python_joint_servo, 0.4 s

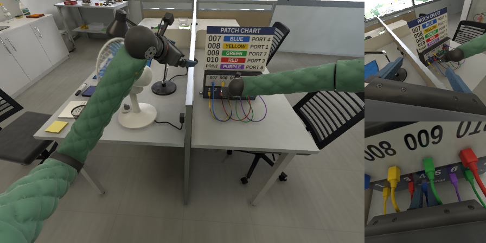R joints 97 44 -122 95 -143 47 90, 958 -309 55, 72 -8 -68, -11 -99 1, 13. L joints 50 19 -35 122 -144 80 0, 774 -32 375, 72 -56 -41, -70 -62 -36, 110. Torso joints 610. Base. Camera 146 -6 623, 72 -3 -69, -4 -100 0
right.servo_j([1.686, 0.773, -2.132, 1.657, -2.504, 0.814, 1.562])
right.gripper.move(0.013)
left.servo_j([0.872, 0.337, -0.604, 2.134, -2.521, 1.391, -0.008])
left.gripper.move(0.110)
torso.move(0.610)
base.move(0.000, 0.000, 0.000)

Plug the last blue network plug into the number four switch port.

right.servo_j([1.683, 0.768, -2.129, 1.641, -2.503, 0.806, 1.558])
right.gripper.move(0.000)
